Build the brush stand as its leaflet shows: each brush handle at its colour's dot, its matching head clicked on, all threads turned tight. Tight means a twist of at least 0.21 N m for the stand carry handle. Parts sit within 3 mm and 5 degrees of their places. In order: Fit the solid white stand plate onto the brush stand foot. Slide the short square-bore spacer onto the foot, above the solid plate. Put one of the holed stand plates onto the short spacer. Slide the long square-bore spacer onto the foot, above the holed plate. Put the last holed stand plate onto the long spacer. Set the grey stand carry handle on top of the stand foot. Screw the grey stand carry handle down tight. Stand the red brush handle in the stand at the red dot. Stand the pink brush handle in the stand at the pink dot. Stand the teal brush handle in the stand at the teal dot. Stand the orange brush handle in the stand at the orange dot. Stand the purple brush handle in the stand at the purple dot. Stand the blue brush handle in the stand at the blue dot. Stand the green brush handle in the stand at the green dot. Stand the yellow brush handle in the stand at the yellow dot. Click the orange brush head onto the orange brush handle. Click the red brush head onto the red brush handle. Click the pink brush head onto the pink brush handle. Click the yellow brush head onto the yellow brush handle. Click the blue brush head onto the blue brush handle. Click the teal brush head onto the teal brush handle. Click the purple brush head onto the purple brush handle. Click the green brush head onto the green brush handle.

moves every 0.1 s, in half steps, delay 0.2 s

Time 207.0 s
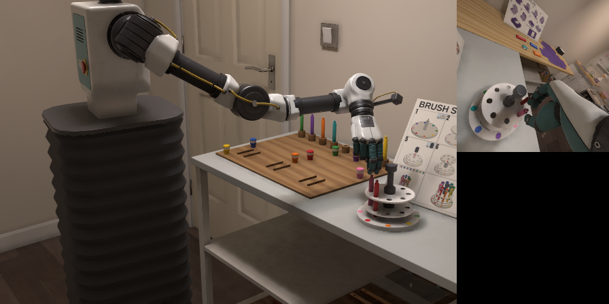C520 R592644614500599490507490401019t515530624i523564625m507565626r490540562l479539557e509606636

R500502542500464500500r500500502
R510502535500464500500r500500502
R520502528501462499500r500500502
R528502520501464499500
R537500511500464497500
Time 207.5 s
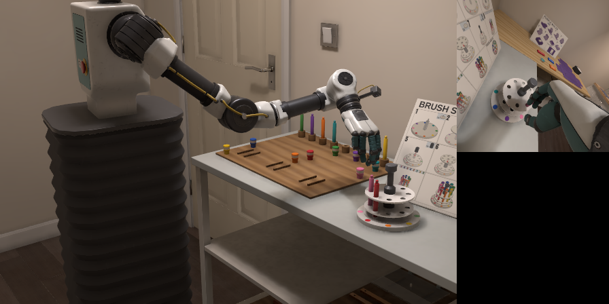C520 R593644626503599490540490409019t515530624i524564625m507564626r490540565l478539560e503613638

R544500507499464499500
R540500506499468499500
R533498504501474499500
R517498503501484499500
R503496500
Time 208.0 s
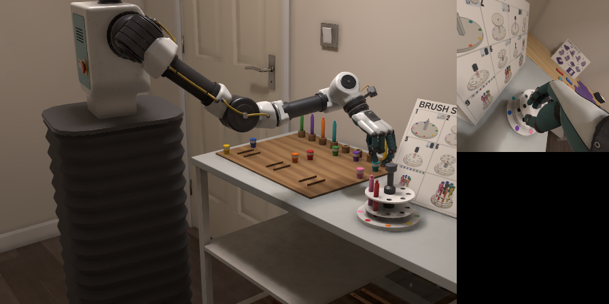C520 R604645628506599492567489427019t515530624i524564625m507564626r490540566l478539560e505610636

hold
hold
B500500501
B501502508
B503507521
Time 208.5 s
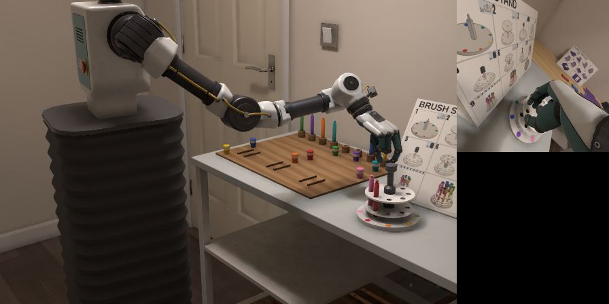C520 R606645628507599492570490430019t515530624i524564625m507564626r490540566l478539560e505610636

B505511535
B506515548
B507519559
B508522567
B508522571
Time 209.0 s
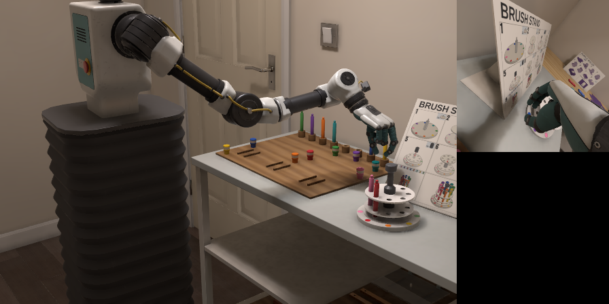C520 R608645657508599494578490439019t515530624i524564625m507564626r490540566l478539560e508610656

B508522571
B508522568
B507520563
B506517554
B505513544
